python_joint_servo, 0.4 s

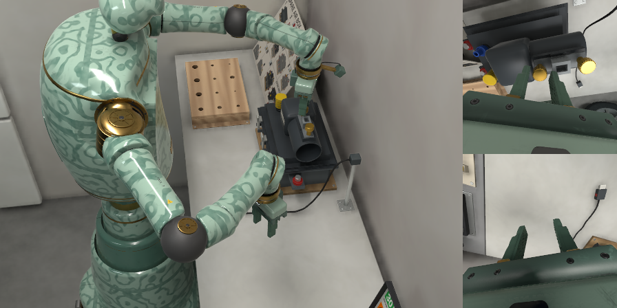R joints 84 69 -91 122 110 -99 51, 387 -309 181, 1 -1 -100, -55 84 -1, 46. L joints 86 8 -70 70 123 -131 -94, 536 32 273, -1 0 -100, -36 -93 0, 34. Torso joints 362. Base. Camera 245 -1229 1397, 4 70 -72, 100 -7 -1
right.servo_j([1.468, 1.196, -1.586, 2.131, 1.915, -1.729, 0.897])
right.gripper.move(0.046)
left.servo_j([1.507, 0.139, -1.222, 1.224, 2.144, -2.294, -1.644])
left.gripper.move(0.034)
torso.move(0.362)
base.move(0.000, 0.000, 0.000)

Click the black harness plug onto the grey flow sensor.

right.servo_j([1.467, 1.087, -1.640, 2.110, 1.954, -1.798, 1.039])
left.servo_j([1.568, 0.194, -1.255, 1.285, 2.239, -2.305, -1.520])
